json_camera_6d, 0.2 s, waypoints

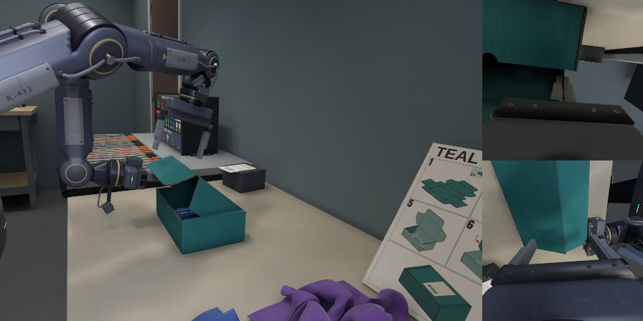R -159 -28 782, -27 96 9, -85 -19 -49, 107. L -196 46 829, 85 10 52, -49 -18 85, 2. Base. Camera 350, 4 -97 -23
{"right": {"position": [-0.159, -0.028, 0.782], "rotation": [0.453, 0.213, -0.866, -0.849, -0.193, -0.492], "gripper": 0.107}, "left": {"position": [-0.196, 0.046, 0.829], "rotation": [-0.178, 0.978, 0.106, -0.494, -0.182, 0.850], "gripper": 0.002}, "base": [0.000, 0.000, 0.000]}

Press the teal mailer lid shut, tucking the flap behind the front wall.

{"right": {"position": [-0.169, -0.001, 0.790], "rotation": [0.459, 0.215, -0.862, -0.843, -0.201, -0.499], "gripper": 0.107}, "left": {"position": [-0.196, 0.046, 0.830], "rotation": [-0.176, 0.979, 0.103, -0.496, -0.179, 0.850], "gripper": 0.000}, "base": [0.000, 0.000, 0.000]}
